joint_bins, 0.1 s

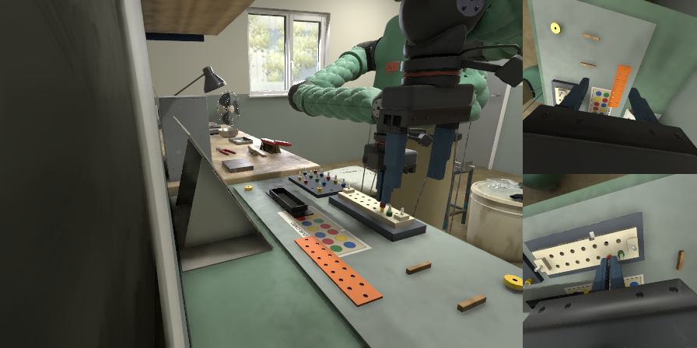R joints 72 -9 -85 68 -110 90 -93, 743 357 941, 0 0 -100, 20 98 0, 5. L joints 89 53 -94 73 -90 86 99, 921 513 1072, 0 0 -100, 98 -20 0, 72. Torso joints 783. Base. Camera 1299 706 1193, -50 -81 -30, -84 54 -3

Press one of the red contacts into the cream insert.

128 128 128 127 128 127 127 0 128 128 128 128 128 128 128 166 128 128 128 128
